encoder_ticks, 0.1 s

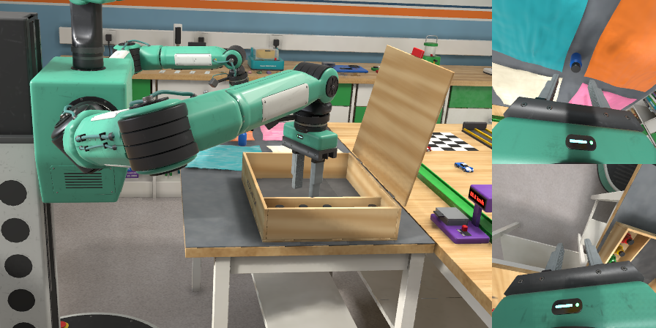R joints 131 66 -117 110 -71 94 -165, 505 -375 206, 1 1 -100, -44 90 0, 42. L joints 123 86 -118 106 -92 83 -154, 516 550 107, 21 2 -98, -11 99 0, 59. Torso joints 465. Base. Camera 211 -1446 628, 15 93 -33, 99 -14 5
3544,2794,712,3305,1238,3119,175,42,3447,3024,709,3249,1003,2995,294,59,465,0,0,2048

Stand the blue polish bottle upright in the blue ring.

3544,2794,712,3304,1238,3119,175,42,3429,3028,703,3251,996,2970,294,59,465,0,0,2048
